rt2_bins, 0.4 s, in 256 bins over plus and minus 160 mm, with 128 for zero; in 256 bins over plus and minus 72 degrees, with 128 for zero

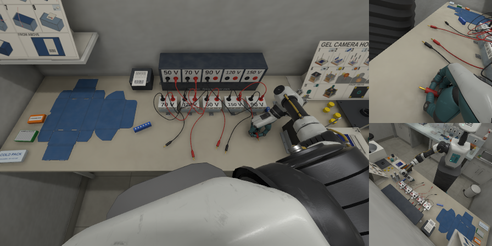R 234 -481 -2, -37 12 -92, 33 94 0, 0, tips 18 37 105, 19 57 108, 7 44 67, -10 40 59, -21 40 54. Base. Head -20 60. Camera 54 -29 713, 46 -17 -87, -34 -94 0

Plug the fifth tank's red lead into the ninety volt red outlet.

0 133 131 139 118 128 137 254 128 128 128 128 128 128 128 129 125 127 129 126 127 130 125 128 128 128 128 128
